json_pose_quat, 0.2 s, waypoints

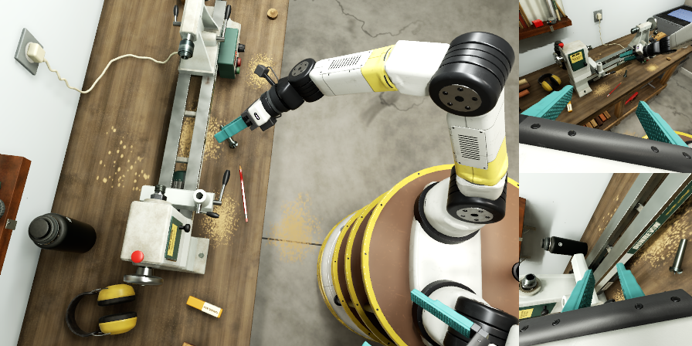R 696 -249 203, 74 36 -57, -21 -67 -71, 40. L 345 144 505, 67 -46 -59, -67 -72 -20, 110. Camera 565 103 1176, 3 -26 -97, -99 -12 0
{"right": {"position": [0.696, -0.249, 0.203], "rotation": [0.315, -0.848, 0.254, -0.342], "gripper": 0.040}, "left": {"position": [0.345, 0.144, 0.505], "rotation": [0.082, 0.811, -0.368, 0.448], "gripper": 0.110}}

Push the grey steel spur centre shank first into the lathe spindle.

{"right": {"position": [0.680, -0.255, 0.178], "rotation": [0.214, -0.865, 0.293, -0.347], "gripper": 0.055}, "left": {"rotation": [0.082, 0.810, -0.368, 0.449]}}
